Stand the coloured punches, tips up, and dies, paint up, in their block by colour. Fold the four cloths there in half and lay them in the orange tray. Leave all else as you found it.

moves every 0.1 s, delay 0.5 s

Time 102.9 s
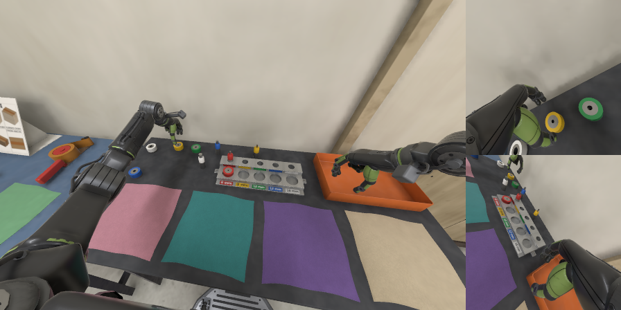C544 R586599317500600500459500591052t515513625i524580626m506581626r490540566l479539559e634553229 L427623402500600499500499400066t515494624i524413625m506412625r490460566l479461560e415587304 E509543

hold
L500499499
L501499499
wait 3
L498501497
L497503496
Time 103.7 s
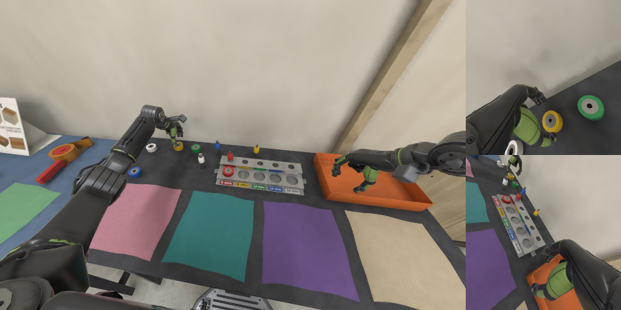C544 R586599317500600500459500591052t515513625i524580626m506581626r490540566l479539559e634553229 L427624402500600500500500400066t515494624i524413625m506412625r490460566l479461560e415588304 E509543

L496507495
L496509495
L497511497
L499510498
L500509498
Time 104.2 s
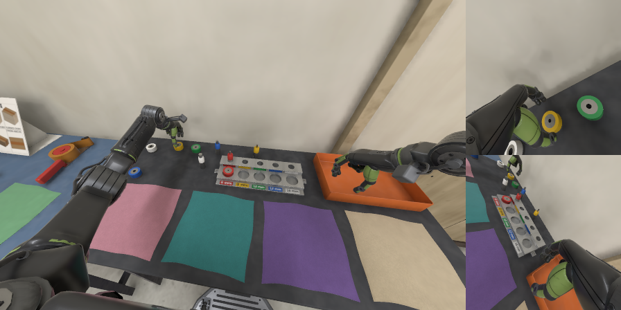C544 R586599317500600500459500591052t515513625i524580626m506581626r490540566l479539559e633553229 L427625402500600500500500400066t515494624i524413625m506412625r490460566l479461560e414588304 E509543

L500506499
hold
hold
hold
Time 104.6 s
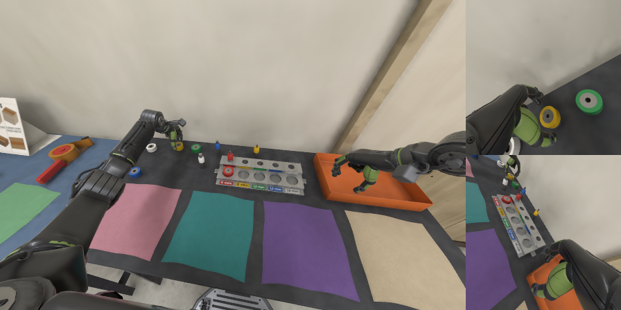C544 R586599317500600500459500591052t515513625i524580626m506581626r490540566l479539559e634553229 L426629401500600500500500400066t515494624i524413625m506412625r490460566l479461560e414590302 E509543

Lt500494500i500506500m500505500
hold
L499499499t500494500m500505500
Lt500495500i500505500m500505500
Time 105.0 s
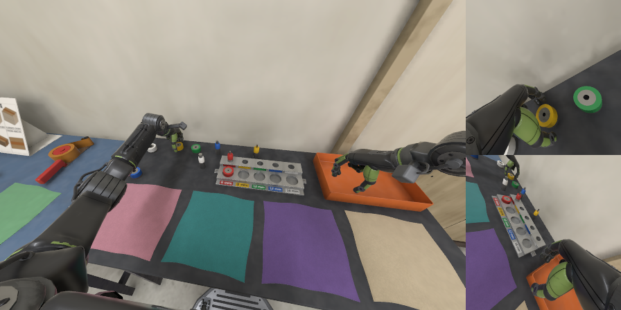C544 R586599317500600500459500591052t515513625i524580626m506581626r490540566l479539559e633553229 L426632401500600500500500400066t515494624i524413625m506412625r490460566l479461560e414591302 E509543

Lt500496500i500505500m500505500
Lt500496500i500505500m500504500
Lt500496500i500505500m500504500
Lt500496500i500505500m500504500
Lt500496500i500499500m501504500
